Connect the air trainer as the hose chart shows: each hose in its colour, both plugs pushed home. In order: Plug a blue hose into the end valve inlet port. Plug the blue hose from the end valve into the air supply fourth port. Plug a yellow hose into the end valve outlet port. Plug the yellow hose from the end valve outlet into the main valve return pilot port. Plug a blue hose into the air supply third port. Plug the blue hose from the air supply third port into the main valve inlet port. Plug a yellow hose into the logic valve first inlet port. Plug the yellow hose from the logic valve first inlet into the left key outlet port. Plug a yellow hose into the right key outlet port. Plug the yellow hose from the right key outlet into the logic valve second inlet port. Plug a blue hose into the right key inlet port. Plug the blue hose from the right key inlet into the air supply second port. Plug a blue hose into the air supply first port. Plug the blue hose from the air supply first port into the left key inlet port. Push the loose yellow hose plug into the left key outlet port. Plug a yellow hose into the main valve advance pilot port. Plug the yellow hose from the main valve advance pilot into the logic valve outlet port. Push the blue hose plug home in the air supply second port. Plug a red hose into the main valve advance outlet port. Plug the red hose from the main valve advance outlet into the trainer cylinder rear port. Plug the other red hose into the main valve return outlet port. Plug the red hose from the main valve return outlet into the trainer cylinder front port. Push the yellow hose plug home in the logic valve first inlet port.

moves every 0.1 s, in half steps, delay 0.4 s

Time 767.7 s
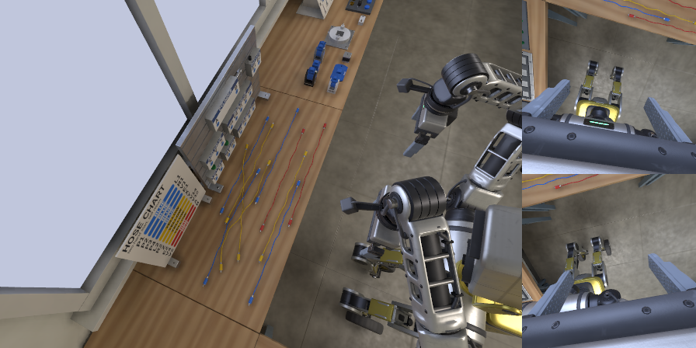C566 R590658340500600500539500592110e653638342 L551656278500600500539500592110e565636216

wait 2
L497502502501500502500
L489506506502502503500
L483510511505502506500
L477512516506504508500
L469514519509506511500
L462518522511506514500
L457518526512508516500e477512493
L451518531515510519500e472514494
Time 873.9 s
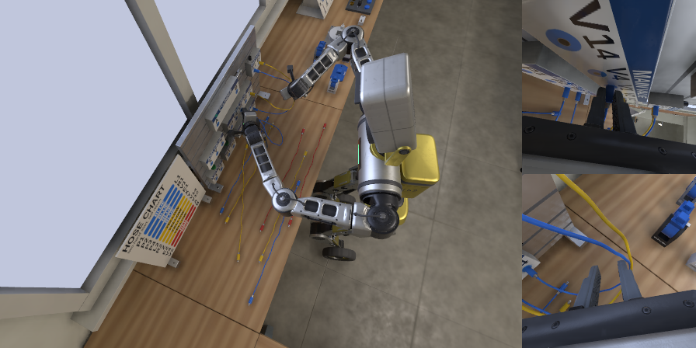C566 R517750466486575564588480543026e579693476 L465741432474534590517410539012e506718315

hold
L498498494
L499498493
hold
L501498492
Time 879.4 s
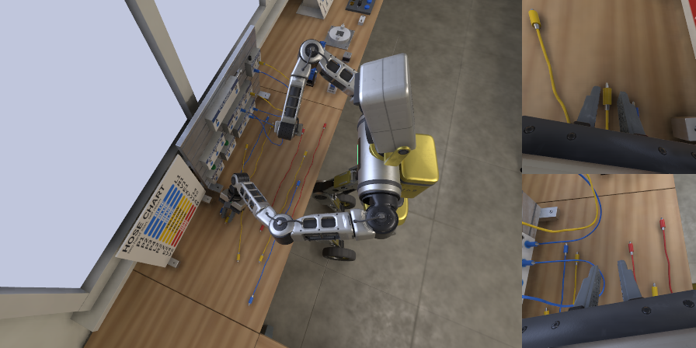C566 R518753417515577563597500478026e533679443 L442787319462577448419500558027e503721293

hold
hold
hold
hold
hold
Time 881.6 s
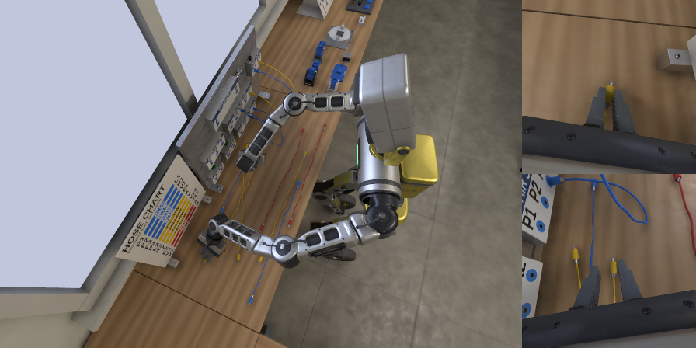C566 R477775394515577562597499477026e518702403 L423784275462577449419500559012e505718274

hold
hold
hold
hold
hold
hold
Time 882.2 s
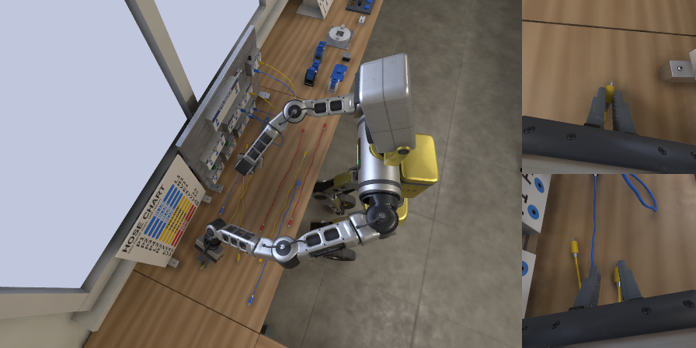C566 R475780394514577563597500478026e518706401 L421784271462577449419499559012e505718274

R505504493500498500500
R511510489
R510524490500496500500
R505538493500494500500
R500538497
R500528500
hold
R500504500
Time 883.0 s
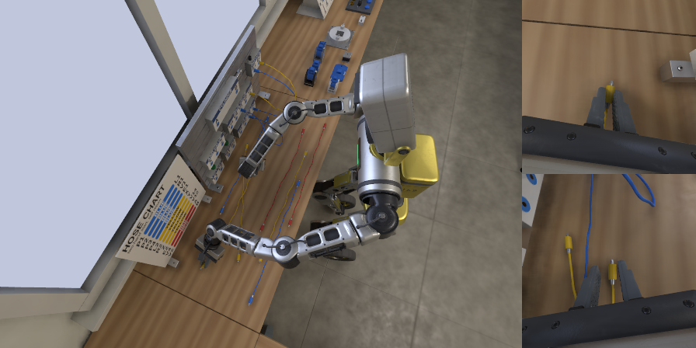C566 R477784393513577563598500480026e518707400 L421784271462577449419499559012e505718274

R500504500500500500473
hold
hold
hold
hold
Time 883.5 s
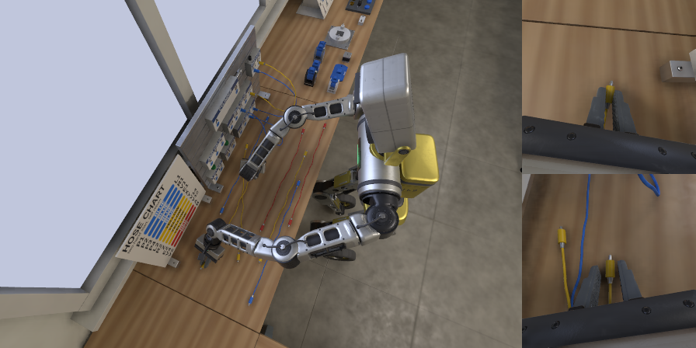C566 R477788392512576563598500481024e519711398 L421784271462577449419499559012e505718274

hold
R500492497498498501500 L501488504
R498482494498494501500 L502476509500504500500
R492472493500484500500 L501468512500510500500
R490468490499474498500 L503466513500516500500
R486468488500466500500 L505464519500522500500
R483470488500462500500 L504462525500526500500
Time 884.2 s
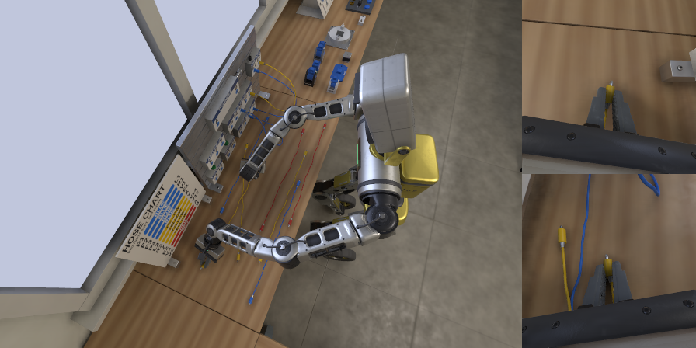C566 R477788392512576563598500481011e518711399 L421784271462577449419499559012e505717273

R482474484500462500500 L505460532500530500500
R481476482500464500500 L507458538500534500500
R480480480500464500500 L509460544500536500500
R476486479500464500500 L511462550500536500500
R474492477500466500500 L512464554500538500500
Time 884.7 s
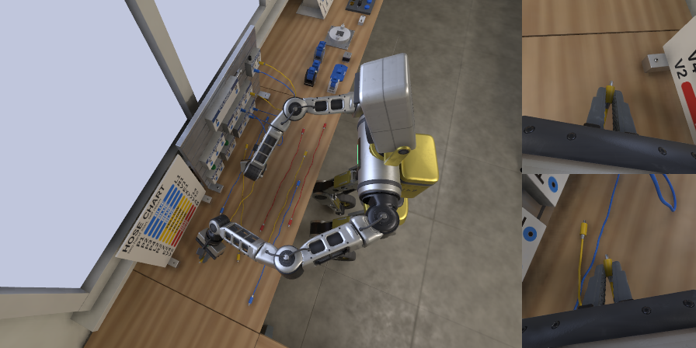C566 R474780389495577564600500508011e518702401 L422774277454577456430499572012e507711265

R476496476500466500500 L513466556500538500500
R476496476500466500500 L510466555500538500500
R476496476500468500500 L512466557500538500500
R476496476500468500500 L513464556500538500500
R476496476500466500500 L515466557500538500500
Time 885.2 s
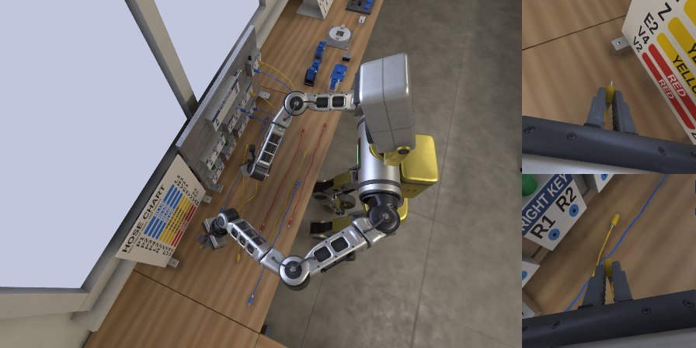C566 R468775384474577558591500541011e518696402 L425763289441577474459500591012e510705257

R476494476498466501500 L515466557502538499500
R476494476498468501500 L516466556502538499500
R477496475500468500500 L516466556500538500500
R477496475500468500500 L516466556500536500500
R479496476500470500500 L514468553500534500500
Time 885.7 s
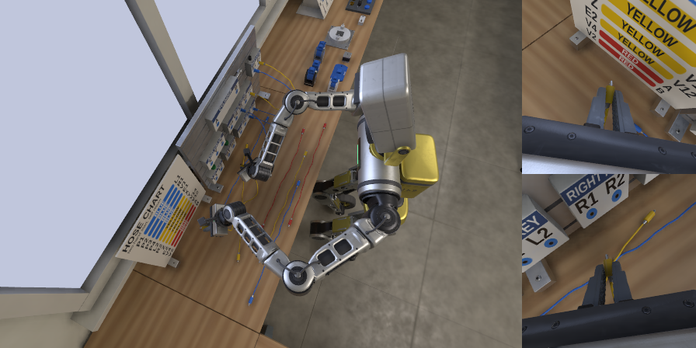C566 R461774377457577548574500567011e518693402 L428753305436576496494500600011e511701254

R481496479500472500500 L513470546500532500500
R486498486500480500500 L510480533500524500500
R493500491498488501500 L506490521500514500500
R498500497 L503496510
R500500500500498500500
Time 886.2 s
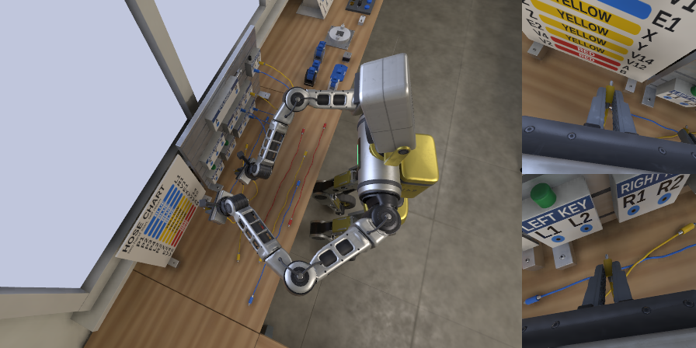C566 R455773370445577532550500586011e518692403 L433744320439577519529500596011e512698254

L500498500
hold
hold
hold
R482498506
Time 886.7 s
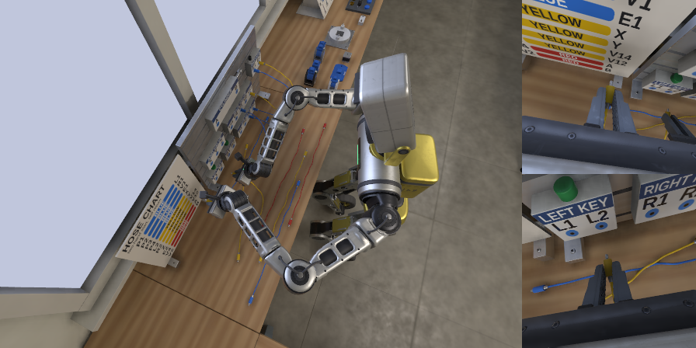C566 R453772368441577526540500592011e518691404 L434741325441577526540500592011e511697254

R467498513e498520507
R465500517e497528512
R468500518e497522505
R471498512e500514503
R479498509
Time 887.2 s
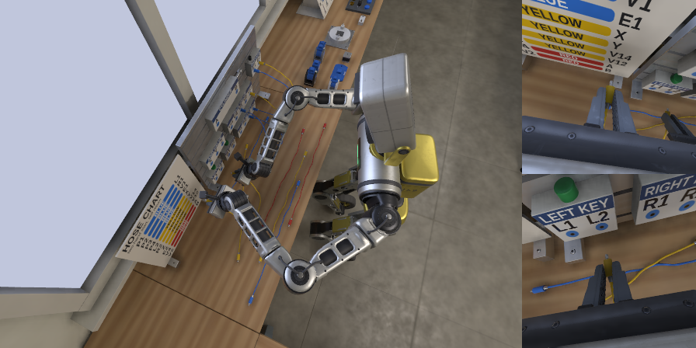C566 R451772368441577526540500592011e518692404 L434741325441577526540500592011e511697255

R489502506
hold
R500500500 L500500500
hold
hold
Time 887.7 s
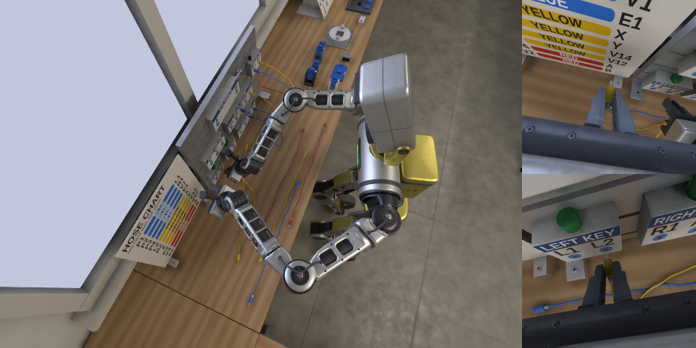C566 R443772372441577526540500592011e518697406 L434741325441577526540500592011e511697255

R492500503
R487500506
R484498505
R479498509
R475498510501500502500
R471498512
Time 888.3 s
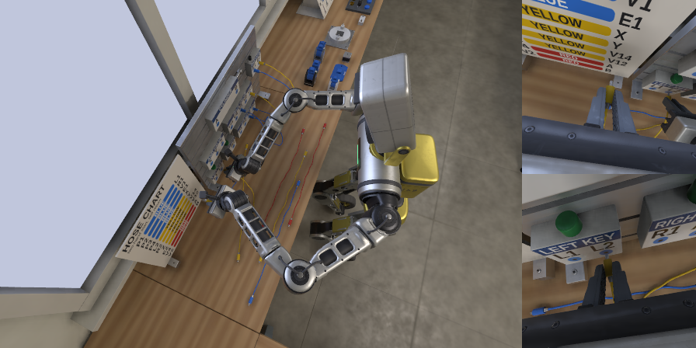C566 R442772373441577526540500591011e518697406 L434741325441577526540500592011e511697255

R471498512
R481496508
R491498505
R502498499
R503498498
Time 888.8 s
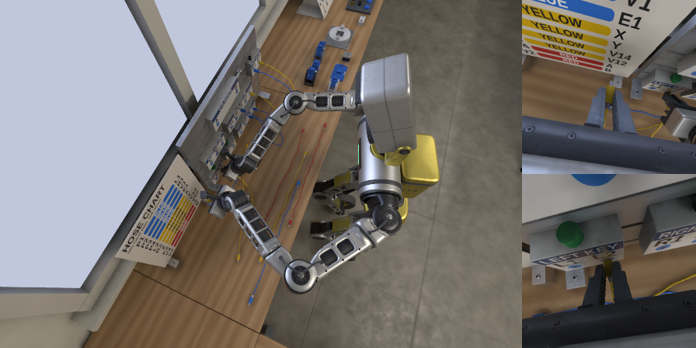C566 R440772374443578526541499591011e518699404 L434741325441576526540500592011e511697255

hold
hold
R503498498500500500515
hold
R502498499
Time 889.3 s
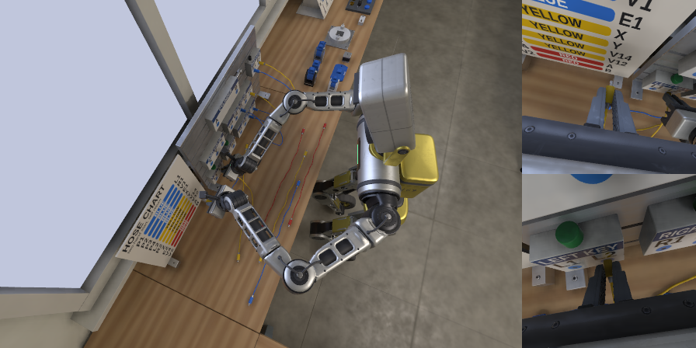C566 R440772374442577526541500591011e518699405 L434741325441577526540500592011e511697255

hold
R504496499
R512486496
R523472494500504500500
R539454492500510500500
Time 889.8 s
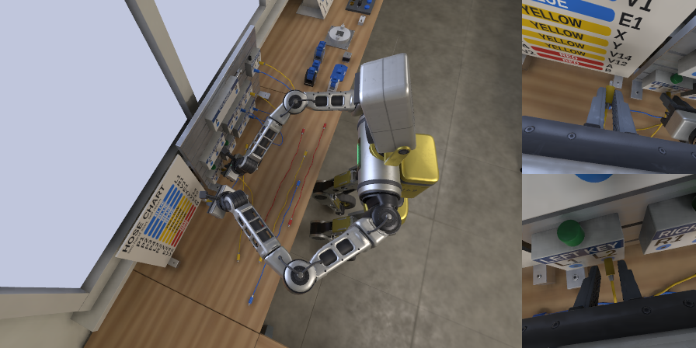C566 R440772373441577526541500591026e518698405 L434741325441577526540500592011e511697255

R557458511500518500500 L503500508
R573480547500526500500 L509500518
R578502576500532500500 L518500539
R576514587502532499500 L528500562
R575518589502532499500 L535498580
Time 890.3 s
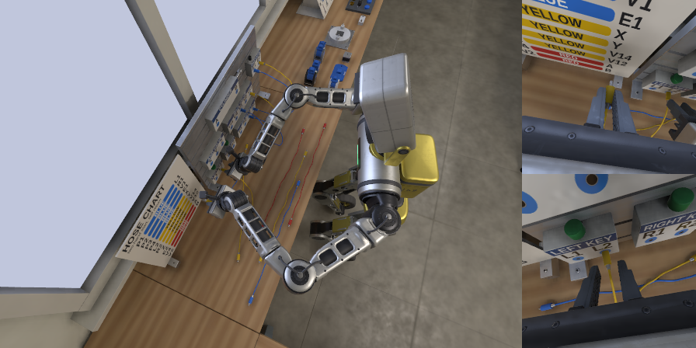C566 R447765372443577529545500589026e518693407 L434741325441577526540500592011e511697255

R575518589500532500500 L539498589
R571516584500530500500 L539498589
R565516576502528499500 L538500584
R551514559500522497500e516508543 L532500569
R534510540499516498500e513514536 L521500547
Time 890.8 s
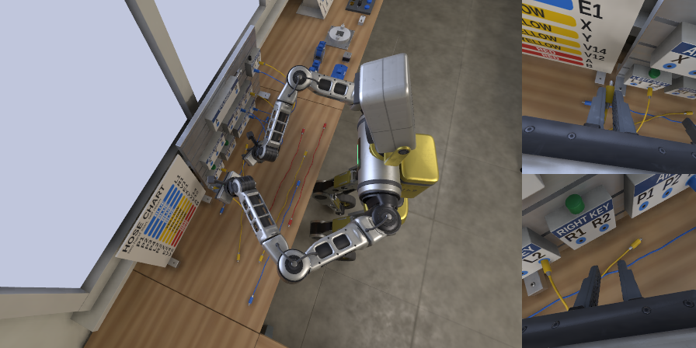C566 R465765390452576543566500575026e522686421 L440741338441577526540500592011e508696261

R519506521e509512524 L510500525
R508502507
R501500502502502499500 L501500502
hold
hold
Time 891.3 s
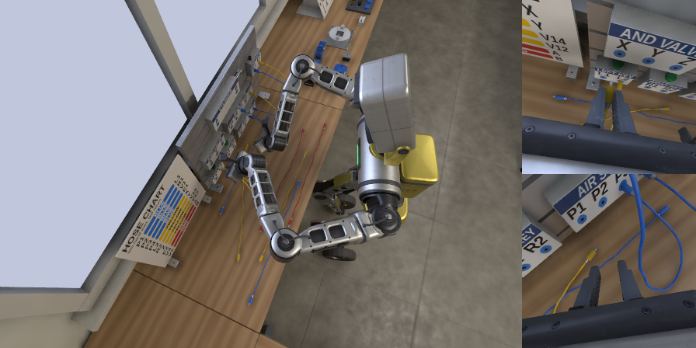C566 R481769409463577552581500558026e526686434 L449741359441577526540500592011e503696275

L485502507499502496500
L471504512497502492500
L467502516
L467500516
L471500512
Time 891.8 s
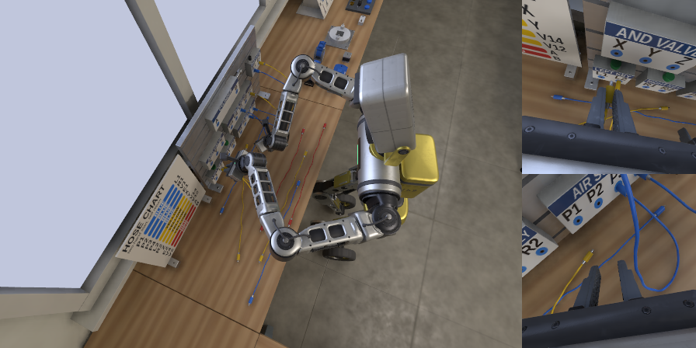C566 R482769409464577553582500557026e527687435 L449741360442577526540500592011e503696276

L479500509
L489500506
hold
hold
L497502500
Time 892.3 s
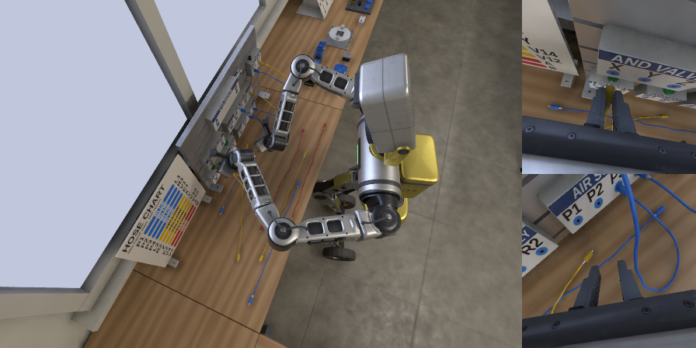C566 R482769409464577553582500557026e527687435 L440741364444579525541500591011e501696284

L494502499500498500500
L491500502
L489500506
L486498508
L481498508
L476498509
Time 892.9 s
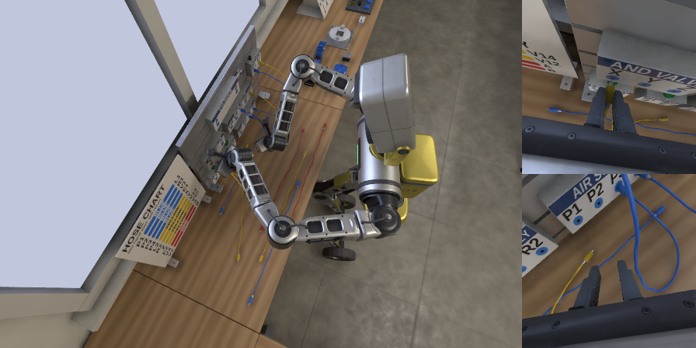C566 R482769409464577553582500557026e527687435 L439741364444579525540500592011e501696285

L473498511
L475500510
L484498505
L493498501
L503500498
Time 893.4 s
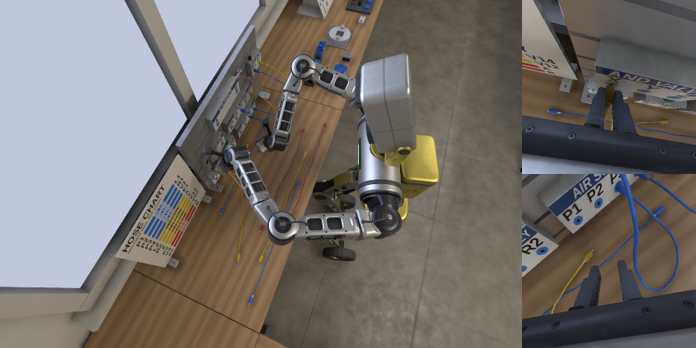C566 R482769409463577553582500557026e527687435 L437741365445580524540500592011e501697289

L505500496
hold
hold
L504498499499500498515
hold
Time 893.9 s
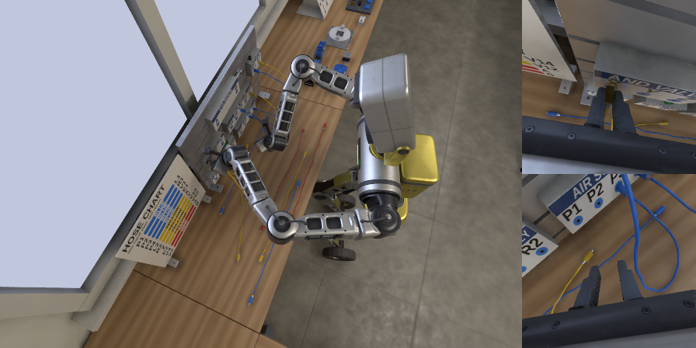C566 R481769409464577553582500557026e527687435 L436742366444579525540500592011e501697288

L503498498
hold
R500500500500500500503 L502498499
R498500501 L508488497
R496500501 L517476492500498500500
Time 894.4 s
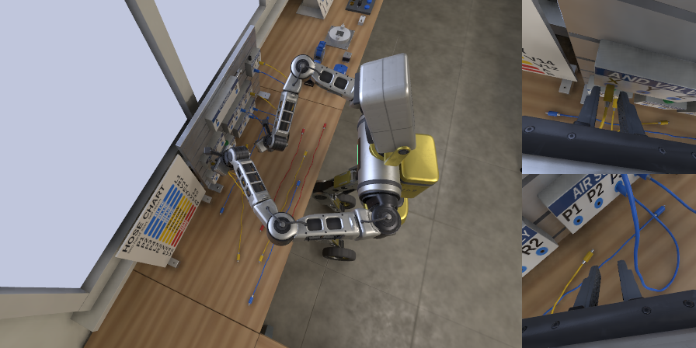C566 R482769409463577553582500557026e527687435 L437741365444579525540500592026e501697288

R493500501500502500500 L530458484500488500500
R490500500500506500500 L540442479498476501500
R487500503500508500500 L544432475498468501500
R484502505500508500500 L545434470500464500500
R481502505500508500500 L543442458500462500500
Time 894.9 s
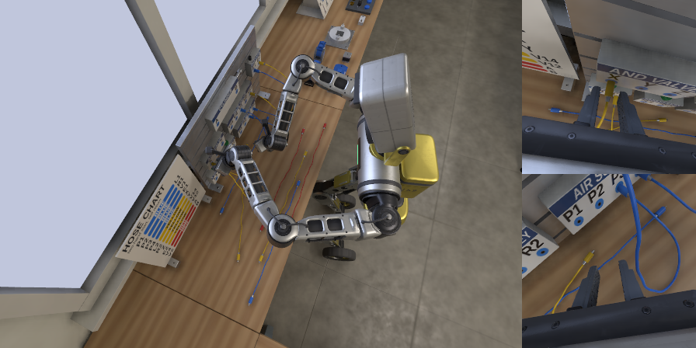C566 R481769409463577553582500557029e527687435 L438739364444579524540500592026e501695286

R482500504500508500500 L540456443498460501495
R482500504500508500500 L527480428498460501500
R481500502500508500500 L516504416499460498500
R480502503500508500500 L505522412499462498500
R481502505500508500500 L500532413500462500500
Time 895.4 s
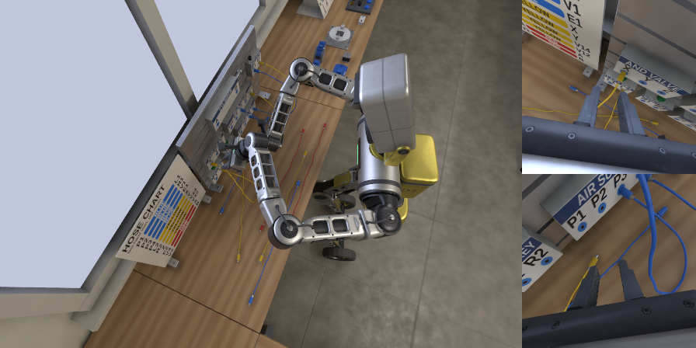C566 R477769410468577555586500551029e525689433 L451721355438578505508500600026e503684283

R482502504500508500500 L497538416500460500500
R481500502501508502500 L497542418497460500500
R481500505501508502500 L498548423497462500500
R481500505500508500500 L500550426498462501500
R482502504500508500500 L500552429500462500500
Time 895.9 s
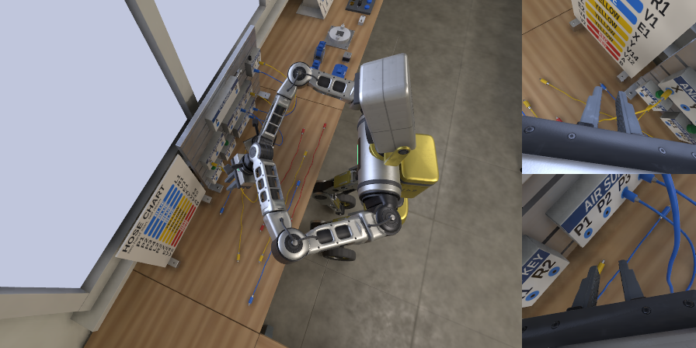C566 R471770411472577558590499544029e524691430 L454724332440578482472500596021e505683273

R482506504500508500500 L501556430500462500500
R484510502500508500500 L501558433498462501500
R487512503500508500500 L501560436498462501500
R490516503500508500500 L502562438500462500500
R491516502498508501500 L503564439500462500500
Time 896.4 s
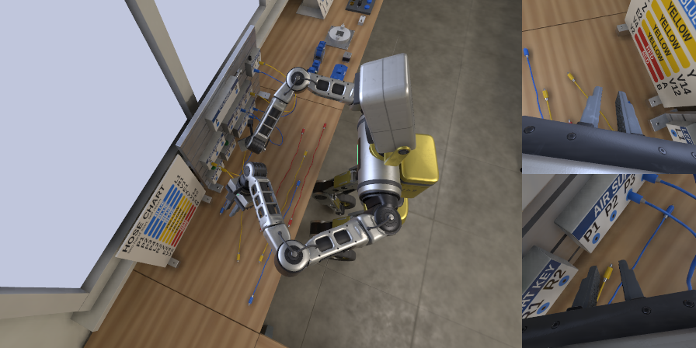C566 R466770412477576560593500537029e522693426 L454738311451578461439501579021e506689266

R496518501498508501500 L503566442498462501500
R498520501500508500500 L502568445498464501500
R498520501500508500500 L502570448501464502500
R498518501500508500500 L503570452501462502500
R498516501501506502500 L505570461498464501500
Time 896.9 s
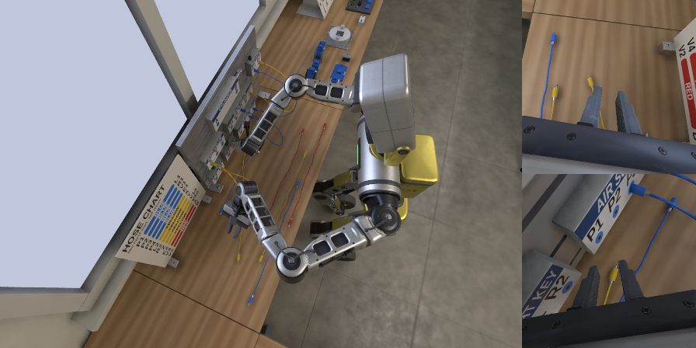C566 R463774413482577561596500529029e521698422 L455755294468577445414501552021e507698262

R500514500500504500500 L505566473498468501500
R500508500500504500500 L503550485500476500500
R502504499 L502530493500486500500
L502514499500494500500
R500502500
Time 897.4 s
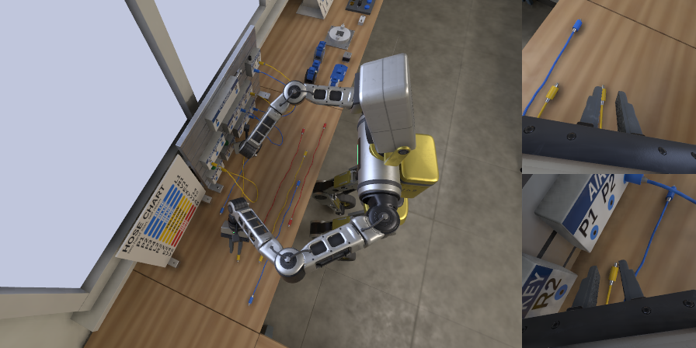C566 R463779413485577563597500523029e520702419 L456772282486576437402500522021e507708263

hold
hold
hold
hold
hold
L499498498
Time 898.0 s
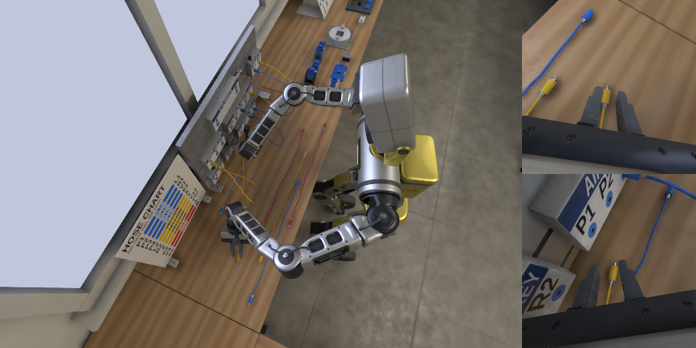C566 R463780413487577563598500521029e519703418 L456780280494576436400500509021e506713266

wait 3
R500508500
R500518500
R500528500500498500500
R498532501
R498530501
R500522500
